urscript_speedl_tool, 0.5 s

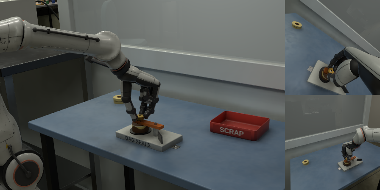R -36 484 1307, 1 100 0, 75 0 66, 17, tips 23 47 176, 34 87 177, 7 85 176, -14 61 79, -31 59 72. Base. Camera 569, -2 30 95, 100 5 0

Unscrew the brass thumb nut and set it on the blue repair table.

speedl(in_tool([-0.002, 0.001, 0.002, 0.01, 0.00, -0.87]), a=5)
rq_move(251)
set_thumb([0.000, 0.000, 0.000])
set_index([0.000, 0.000, 0.000])
set_middle([0.000, 0.000, 0.000])
set_ring([0.000, 0.000, 0.000])
set_little([0.000, 0.000, 0.000])
set_base([0.000, 0.000, 0.000])
